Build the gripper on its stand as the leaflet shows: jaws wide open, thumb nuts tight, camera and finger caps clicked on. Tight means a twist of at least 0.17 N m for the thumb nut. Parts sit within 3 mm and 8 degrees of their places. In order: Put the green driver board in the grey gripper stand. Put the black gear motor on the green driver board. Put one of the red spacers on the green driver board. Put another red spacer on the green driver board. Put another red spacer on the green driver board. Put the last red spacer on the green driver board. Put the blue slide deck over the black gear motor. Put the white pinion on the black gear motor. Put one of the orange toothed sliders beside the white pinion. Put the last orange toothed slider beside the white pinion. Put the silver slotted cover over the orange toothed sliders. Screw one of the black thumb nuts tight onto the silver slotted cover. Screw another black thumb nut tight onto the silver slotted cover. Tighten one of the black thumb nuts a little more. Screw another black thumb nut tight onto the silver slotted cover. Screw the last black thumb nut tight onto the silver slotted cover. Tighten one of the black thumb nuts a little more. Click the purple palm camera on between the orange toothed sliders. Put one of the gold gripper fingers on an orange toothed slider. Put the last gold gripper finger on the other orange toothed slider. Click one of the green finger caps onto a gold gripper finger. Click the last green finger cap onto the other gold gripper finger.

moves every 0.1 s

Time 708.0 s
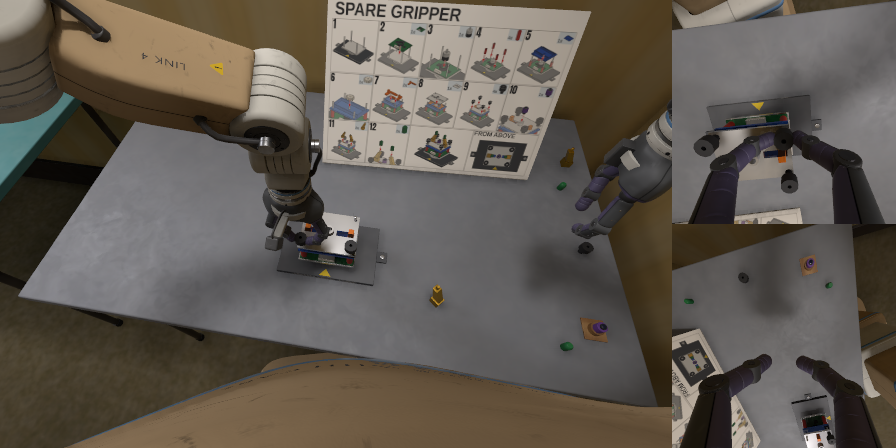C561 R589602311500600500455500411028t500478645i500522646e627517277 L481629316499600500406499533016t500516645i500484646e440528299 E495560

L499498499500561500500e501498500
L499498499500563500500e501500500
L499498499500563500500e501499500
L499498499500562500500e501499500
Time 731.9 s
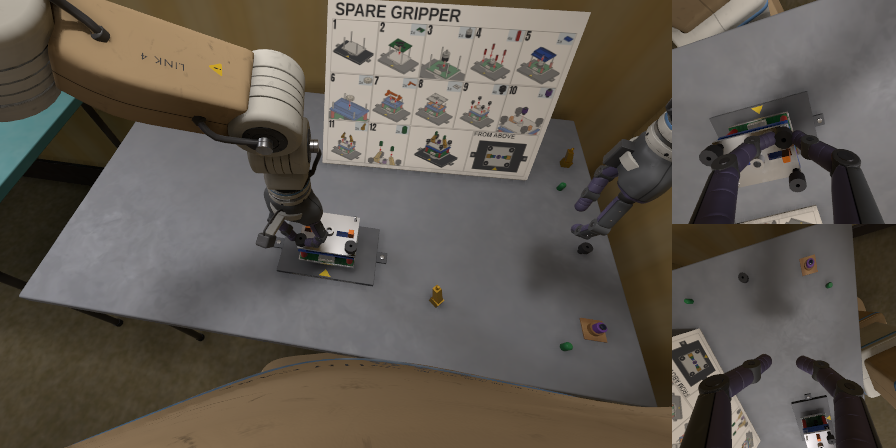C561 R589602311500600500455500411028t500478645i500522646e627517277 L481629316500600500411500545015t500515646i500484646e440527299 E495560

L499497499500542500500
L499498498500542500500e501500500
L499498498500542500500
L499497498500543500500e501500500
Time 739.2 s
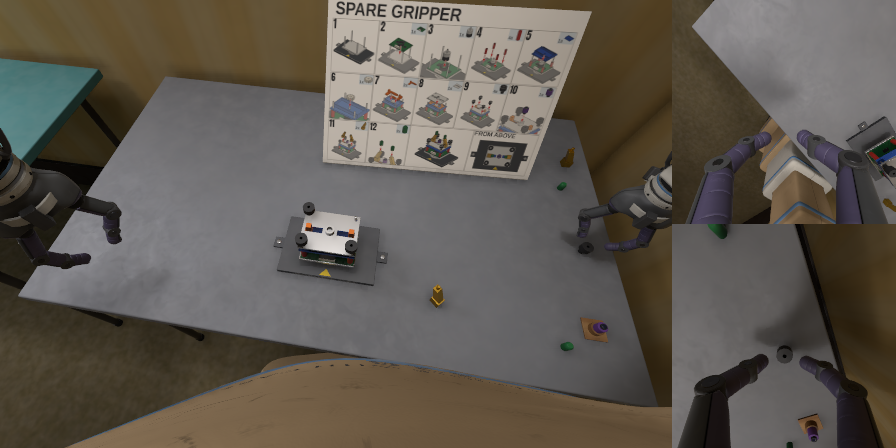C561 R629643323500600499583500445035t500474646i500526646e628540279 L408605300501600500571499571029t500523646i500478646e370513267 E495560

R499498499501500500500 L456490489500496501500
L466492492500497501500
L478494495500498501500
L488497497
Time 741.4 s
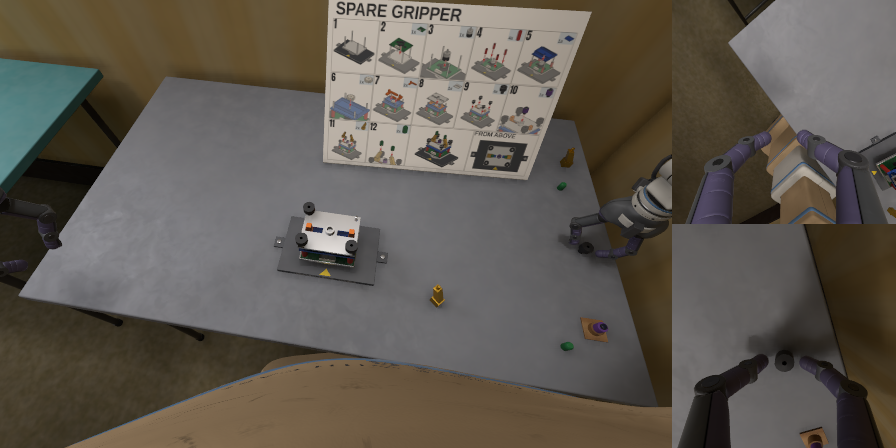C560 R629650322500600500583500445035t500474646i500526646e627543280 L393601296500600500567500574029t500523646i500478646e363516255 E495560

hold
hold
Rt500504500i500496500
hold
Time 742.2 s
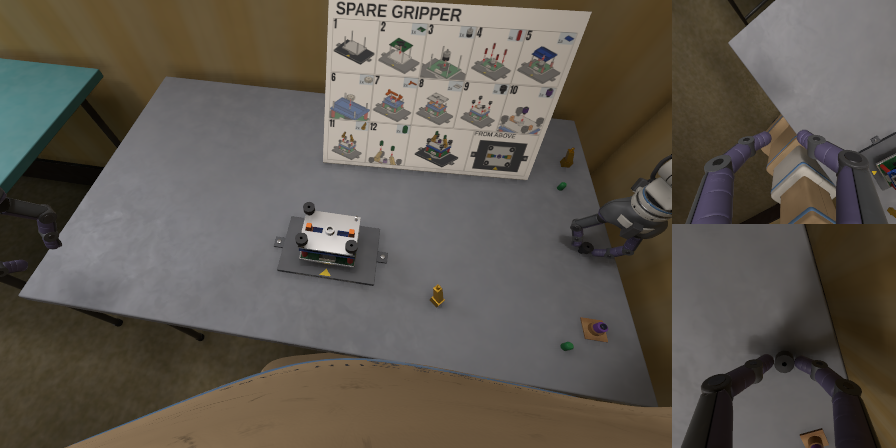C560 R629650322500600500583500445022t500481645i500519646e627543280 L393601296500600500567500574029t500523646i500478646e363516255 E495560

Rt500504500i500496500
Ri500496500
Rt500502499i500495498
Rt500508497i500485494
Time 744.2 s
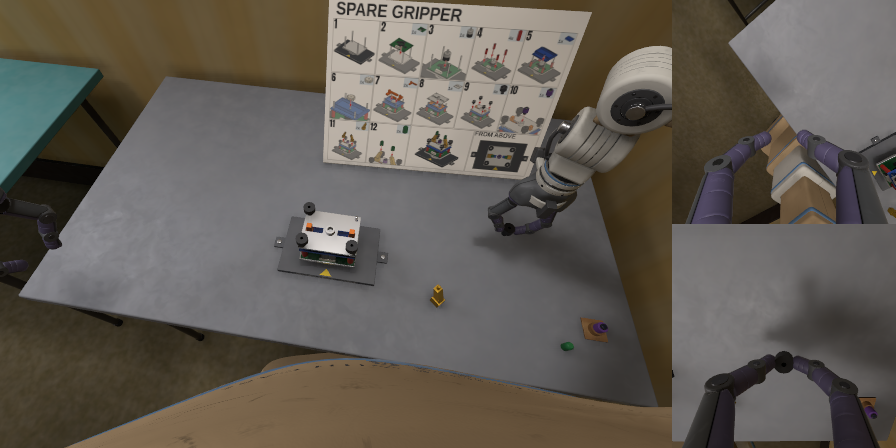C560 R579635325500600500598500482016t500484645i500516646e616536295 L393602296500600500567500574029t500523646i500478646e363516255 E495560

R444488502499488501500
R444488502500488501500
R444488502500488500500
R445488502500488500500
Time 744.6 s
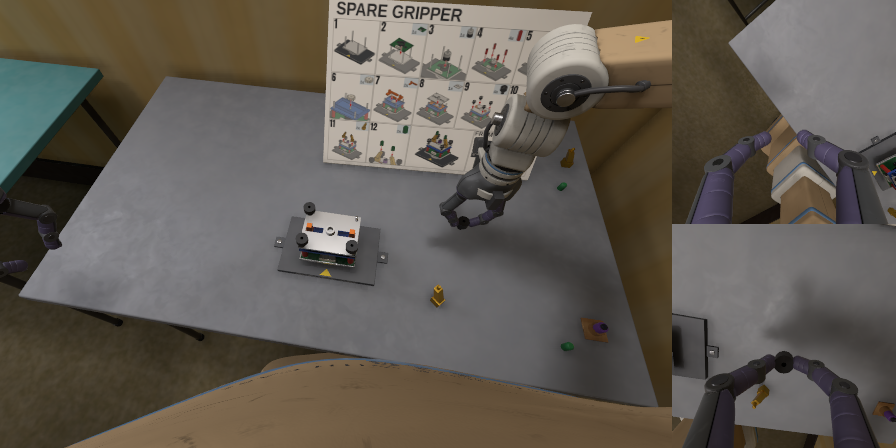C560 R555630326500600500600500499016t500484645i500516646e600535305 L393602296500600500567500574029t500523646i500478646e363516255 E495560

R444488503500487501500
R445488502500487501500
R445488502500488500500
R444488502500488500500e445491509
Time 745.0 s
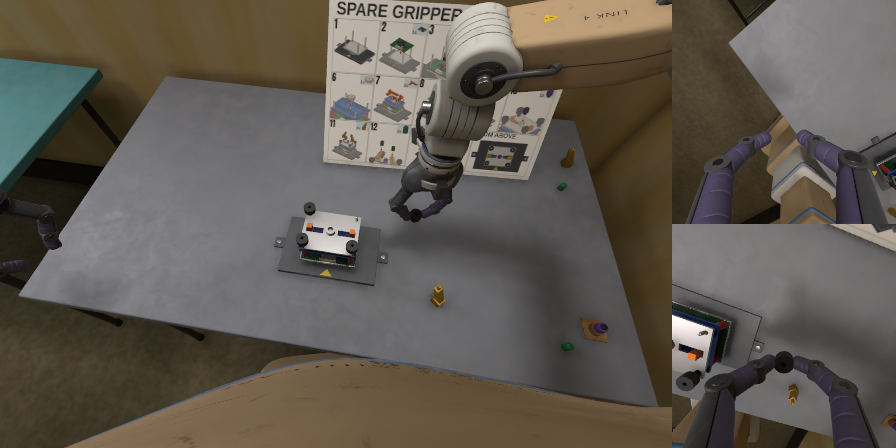C561 R532626327500600499599500517016t500484645i500516646e580533311 L393602296500600500567500574029t500523646i500478646e363516255 E495560

R445488503501488501500
R449488502501488501500
R455490502500489501500
R467496501500492501500
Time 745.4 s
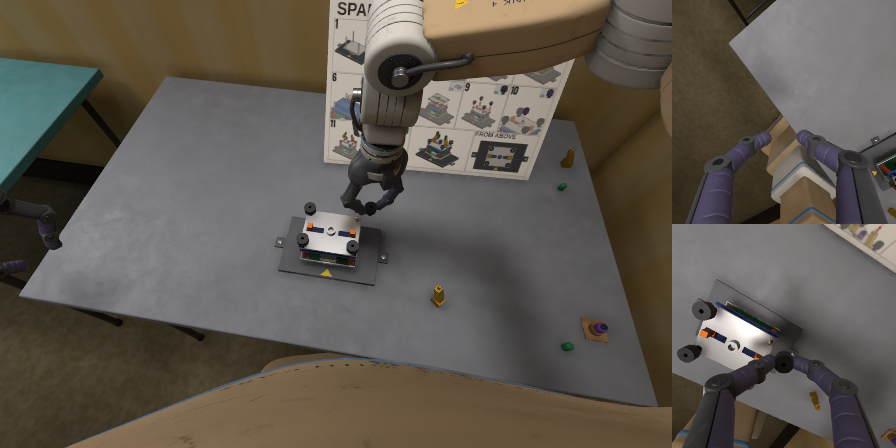C561 R512622329500600499594500533016t500484645i500516646e560530312 L393602296500600500567500574029t500523646i500478646e364516255 E495560

R479501500501495501500
R491502499
hold
hold
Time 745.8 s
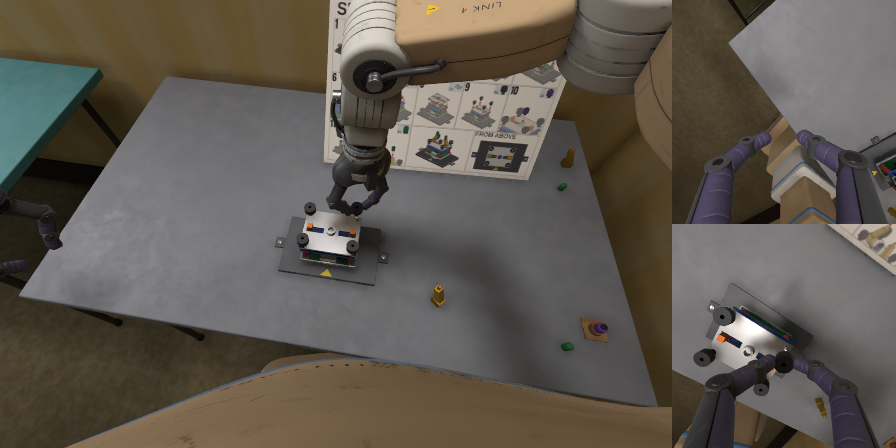C561 R508623329499600500593501536016t500484645i500516646e554531311 L393602296500600500567500574029t500523646i500478646e364515255 E495560

hold
hold
hold
R503499499500500499500
hold
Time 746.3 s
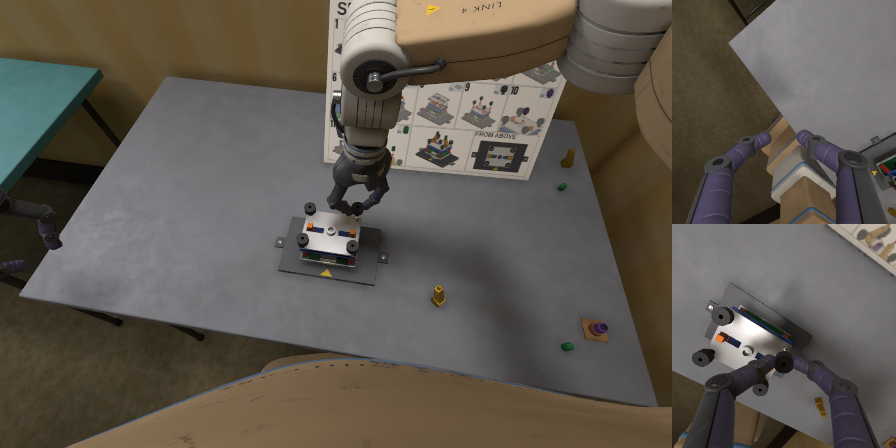C561 R508623329500600500594500535016t500484645i500516646e554531311 L393602296500600500567500574029t500523646i500478646e364516255 E495560

hold
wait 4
R501503499
R502507499
hold
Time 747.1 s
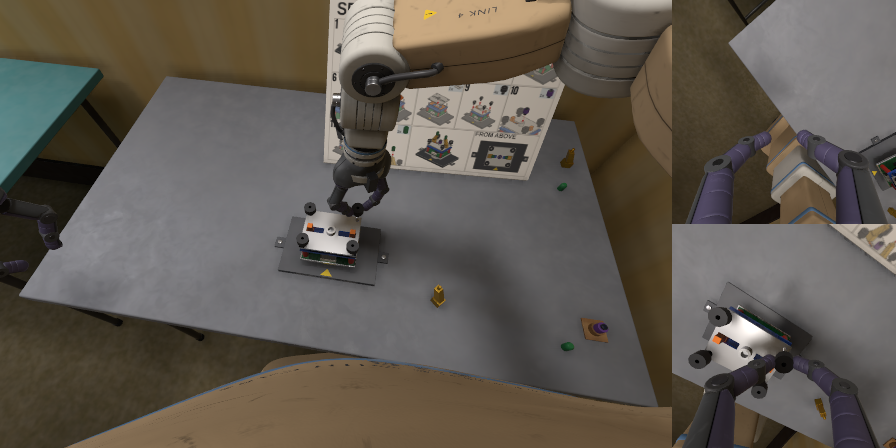C560 R508625329500600500594500535016t500484645i500516646e554532311 L393602296500600500567500574029t500523646i500478646e364516255 E495560

hold
hold
R501499499
R501501499
R501503498
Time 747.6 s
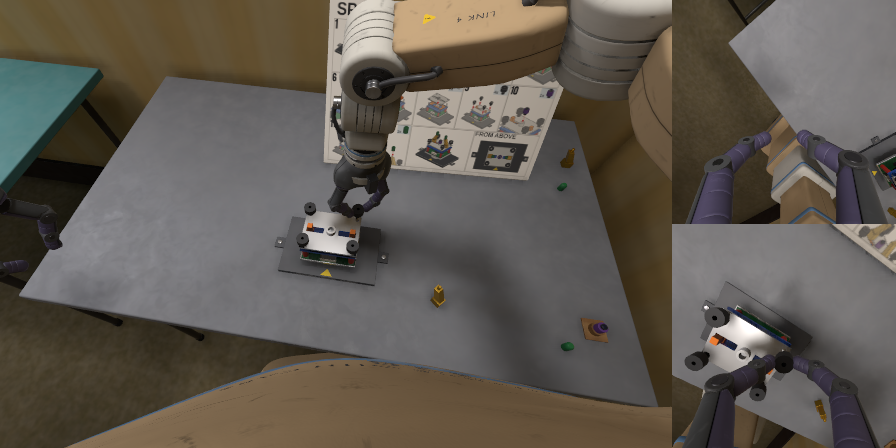C560 R508625329500600500594500535016t500484645i500516646e553532311 L393602296500600500567500574029t500523646i500478646e364516255 E495560

R501504498
R501503499
R501503499
R501503499
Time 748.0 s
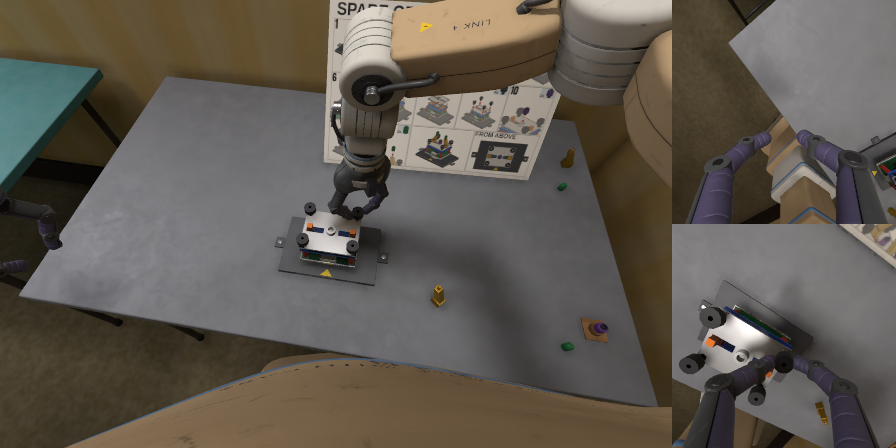C561 R508627329500600500594500535016t500484645i500516646e553533311 L393602296500600500567500574029t500523646i500478646e364516255 E495560

R501503499
R501503499
hold
R501499499
hold
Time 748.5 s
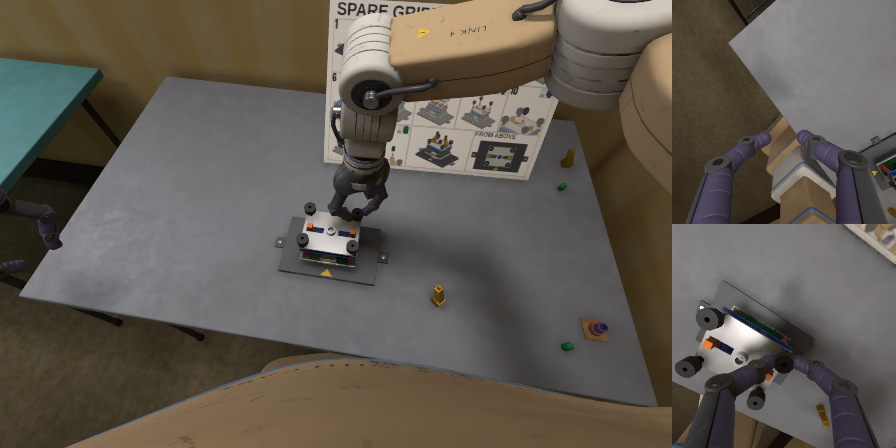C560 R508629329500600500594500535016t500484645i500516646e553534311 L393602296500600500567500574029t500523646i500478646e364516255 E495560

hold
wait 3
R502499498500504501500
R501499498500524501500
R500500499500545500500e498507499
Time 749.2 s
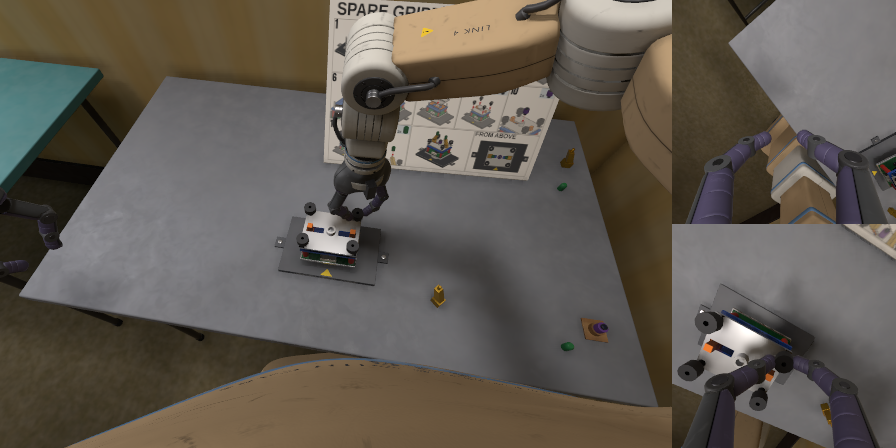C561 R508629329499600500597500523016t500484645i500516646e554535311 L393602296500600500567500574029t500523646i500478646e364516255 E495560

R500500499500557500500e497505499
R500499499500559500500e497501499
R500499499500560500500e497501499
R500500499500560500500e497502499
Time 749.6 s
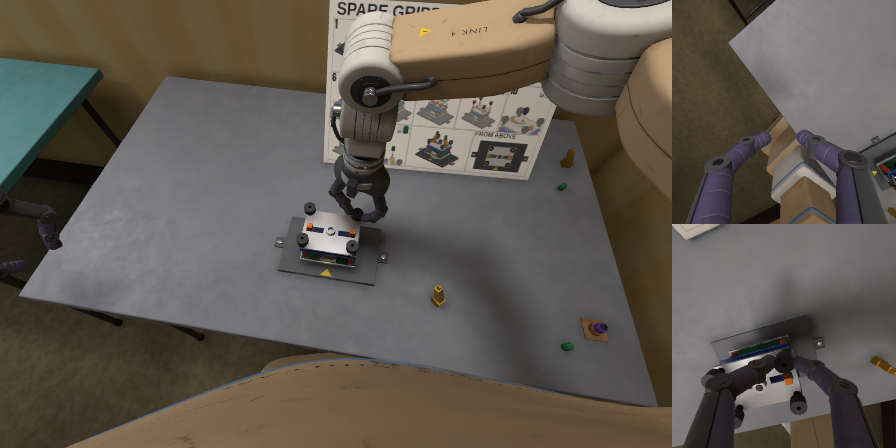C560 R508628329500600500583500444016t500484645i500516646e553536311 L393602296500600500567500574029t500523646i500478646e363516255 E495560

R500500499501559500500e497502499
R500499499501559500500e497501499
R500499499500559500500e496500499
R500500499500560501500e497500500
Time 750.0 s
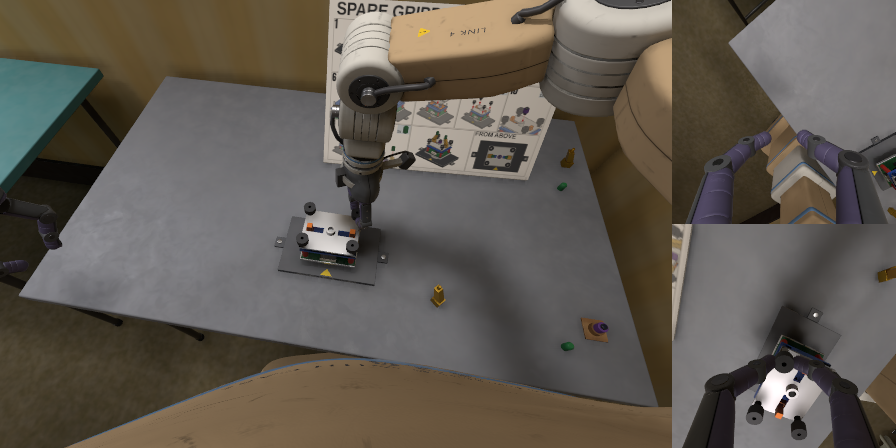C560 R508628329501600500514500401016t500484645i500516646e553536311 L393602296500600500567500574029t500523646i500478646e363516255 E495560

R500500499500560501500e497499500
R500500499500559500500
R500500499500559500500e496501499
R500500498500558500500e497500499
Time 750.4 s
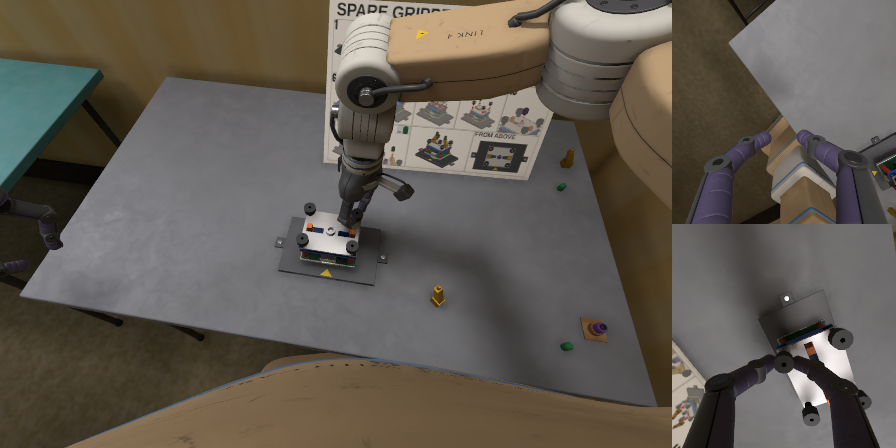C560 R508629329501600500434500425016t500484645i500516646e553536311 L393602296500600500567500574029t500523646i500478646e363516255 E495560

R500499498500559500500t500516493i500478491e497499499
R500499499500561501500e498503501
R500500499500559501500e499501500
R500500499500559500500e497502499
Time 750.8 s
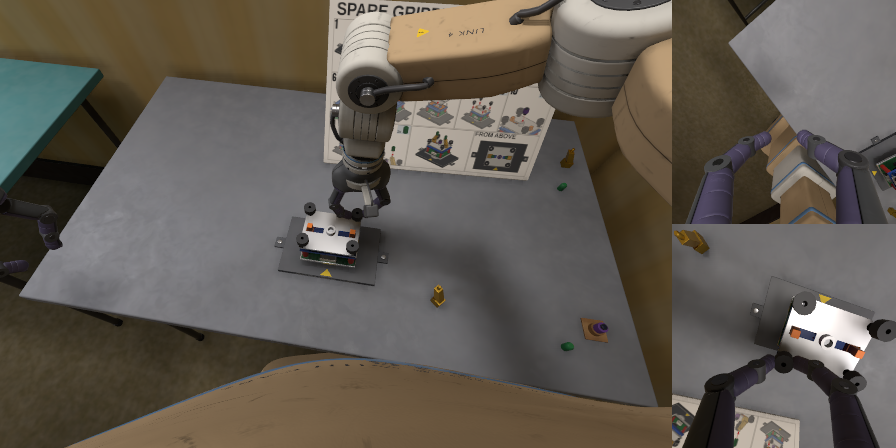C560 R508629329500600500400500501016t500483645i500516646e553536311 L393602296500600500567500574029t500523646i500478646e363516255 E495560

R500499499500559500500e498502499
R500500499500560500500e498501499
R500500499501559501500
R500499498501559500500t500512495i500483494e500509500
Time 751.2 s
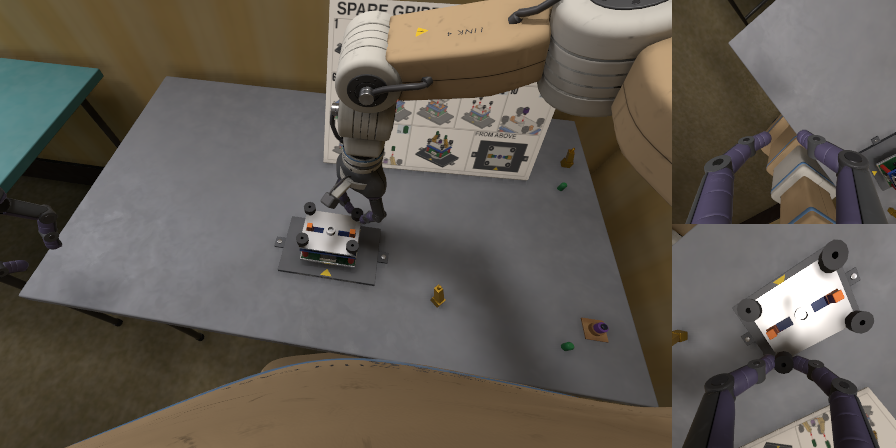C560 R508628329501600500434501575016t500483645i500515646e553536311 L393602296500600500567500574029t500523646i500478646e363515255 E495560

R500500499500560500500t500504498i500494498
R500500499500555501500t500499500i500501500
R501500498500535501500t500497500i500503500
R501499498500509500500i500503500e499498499
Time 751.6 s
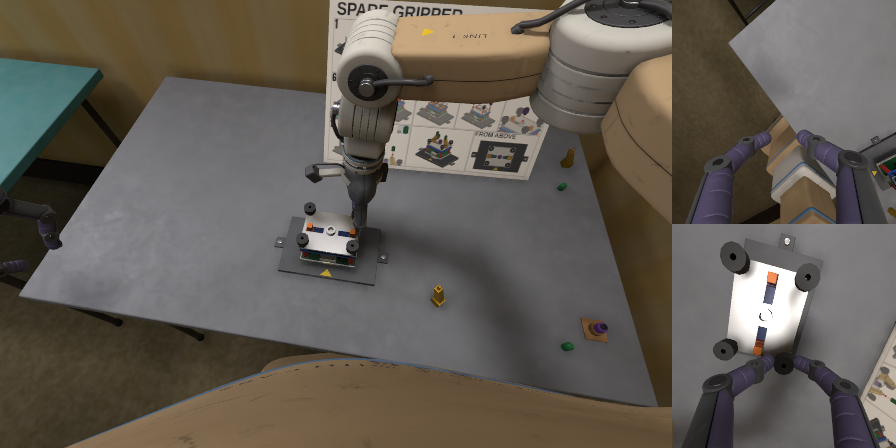C561 R508629329500600499499501600021t500481645i500518646e554541311 L393602296500600500567500574029t500523646i500478646e363516255 E495560

R501499499500478500500t500498500e494487500
R501498499500454500500
R502498499500441500500i500502500
R501498499500439500500t500499500e493487499
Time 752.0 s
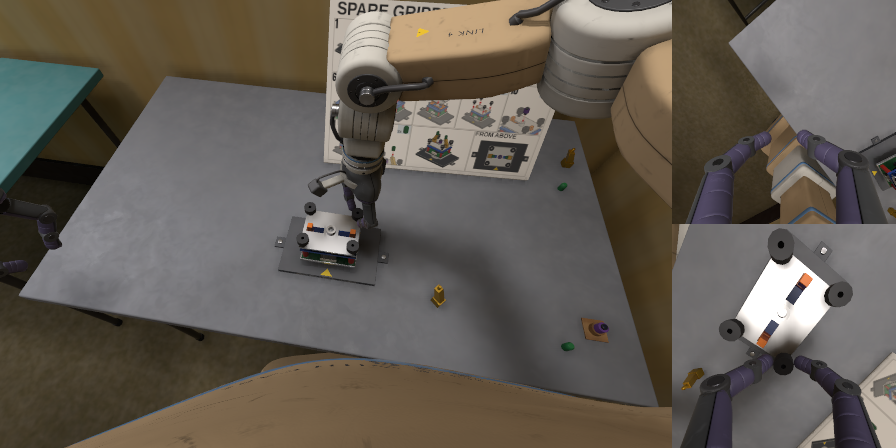C560 R508629329501600499450501587024t500479645i500520646e553536311 L393602296500600500567500574029t500523646i500478646e364515255 E495560

R501499499500438500500 Le501499502
R501499499500438500500
R501498499500437501500
R502500498499438500500t500499501
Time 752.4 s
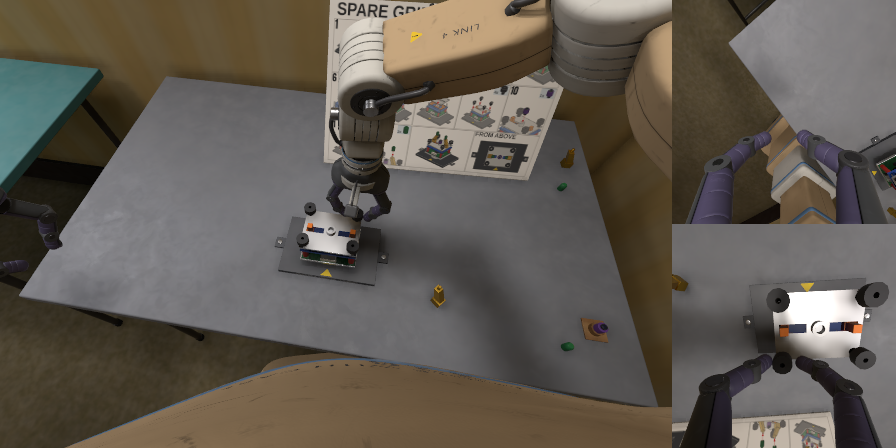C560 R508629329501600500401501515026t500478645i500521646e550530310 L393602296500600500567500574029t500523646i500478646e364515255 E495560

R502498499500439500500
R501498499500439500500i500501500e496493499
R501498499500440500500e497499499
R501499499500438500500e499502500
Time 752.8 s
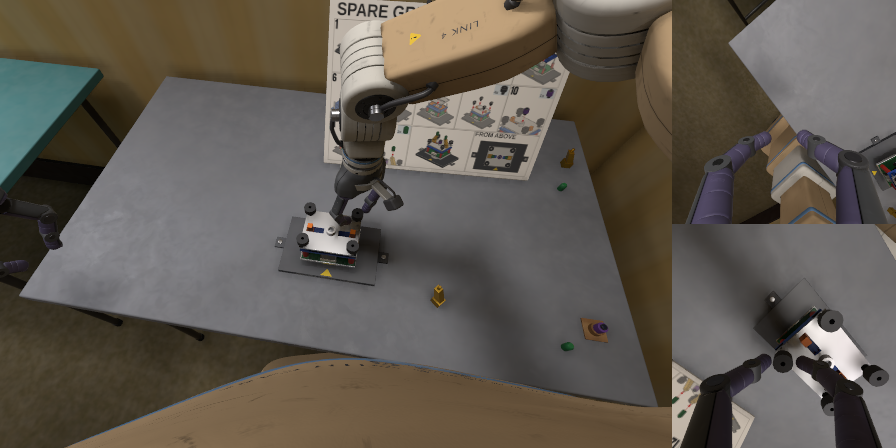C560 R508629329501600500425501434028t500477646i500522646e549527310 L393602296500600500567500574029t500523646i500478646e364515255 E495560

R501499499500438500500e499501500
R502499499500438500500e499501500
R502499498500439500500e499499500
R501499498500439500500e499500500
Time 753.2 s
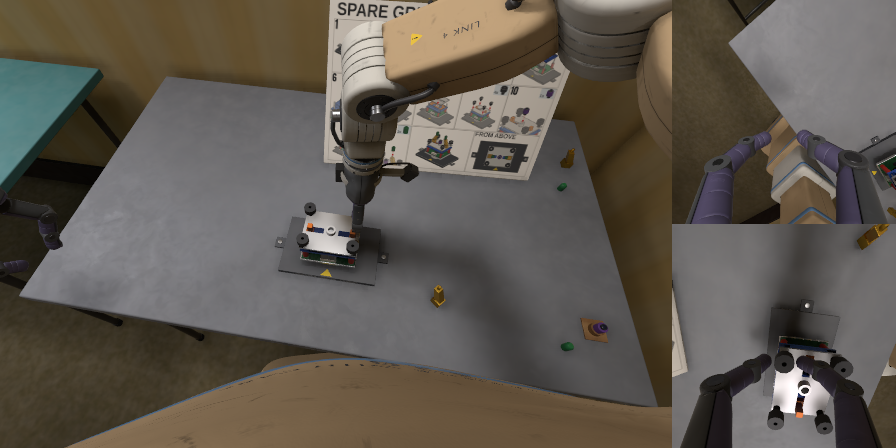C561 R508629329500600500503500400028t500477646i500522646e549527310 L393602296500600500567500574029t500523646i500478646e364515255 E495560

R500498499500438500500e499501500
R501498499500438500500e499501500
R501499499500438500500e500501501
R501499499500439500500e500502501
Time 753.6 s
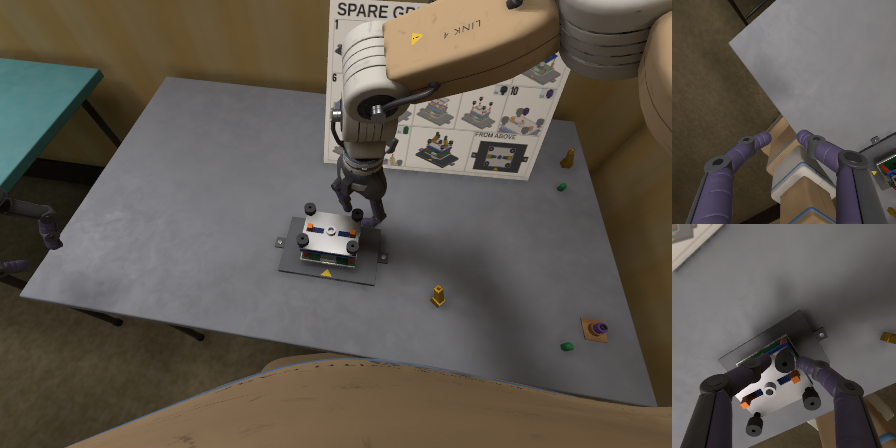C560 R508629329500600500580500440028t500477646i500522646e549527310 L393602296500600500567500574029t500523646i500478646e364515255 E495560

R501499499500439500500
R501498499500438500500e499500500
R501499498500439500500e501503501
R502499499500438500500e499502500
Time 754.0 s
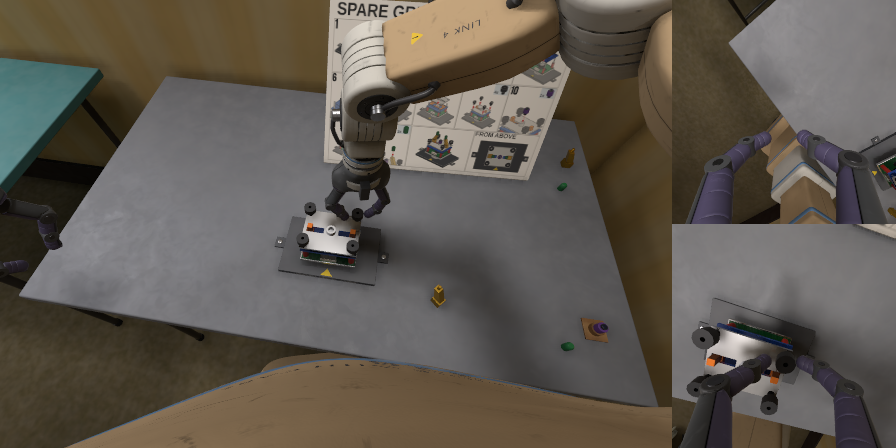C560 R508629329500600500598500522028t500477646i500522646e549527310 L393602296500600500567500574029t500523646i500478646e364515255 E495560

R501499499500437500500e498499500
R501499499500439501500t500506500i500496501
R501499499500438500500
R501498499500442500500t500506500i500495500
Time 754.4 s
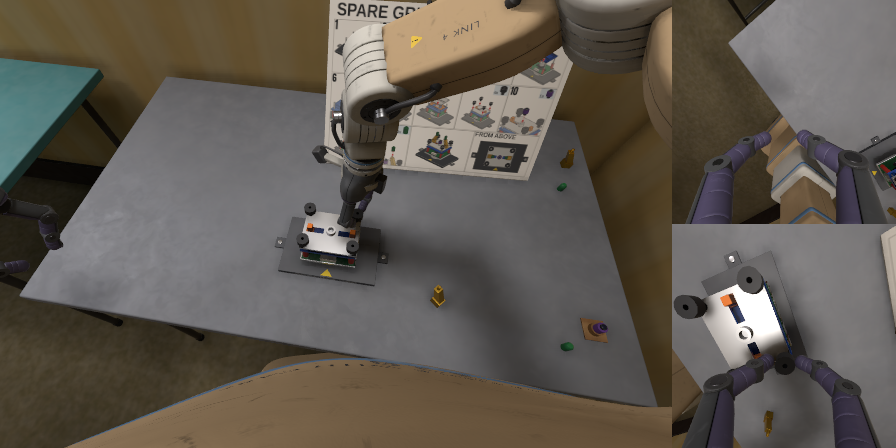C561 R508629329500600500544500590021t500482646i500520647e548525309 L393602296500600500567500574029t500523646i500478646e364515255 E495560

R501498499500464500500t500506500i500494500
Rt500504499i500493498
Rt500510495i500484493
Rt500517492i500475488
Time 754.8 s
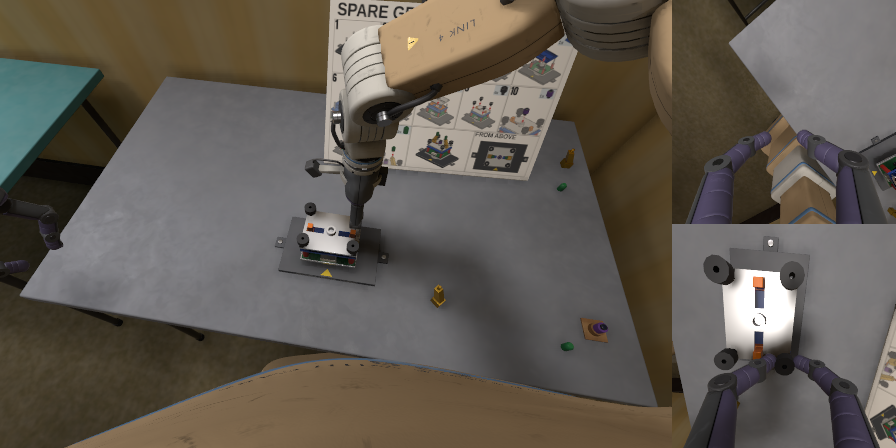C560 R508629329500600500513500599018t500483647i500517647e546523308 L393602296500600500567500574029t500523646i500478646e364515255 E495560

R502499499500500500500t500518491i500474487
Rt500518492
R503498499500504500500i500475489
R503498499500525500500
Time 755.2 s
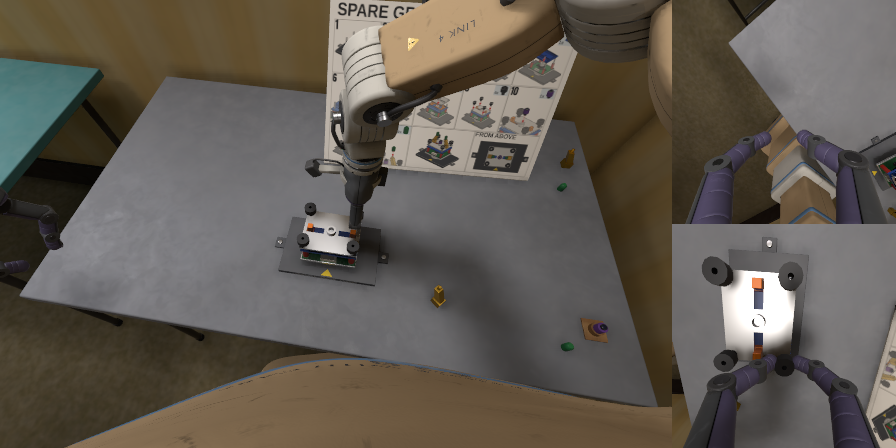C561 R508629329500600500518500598016t500484646i500516646e547523308 L393602296500600500567500574029t500523646i500478646e364515255 E495560

R503498499500548500500
R503498498500560500500
R503498498500563500500
R503498497500563500500
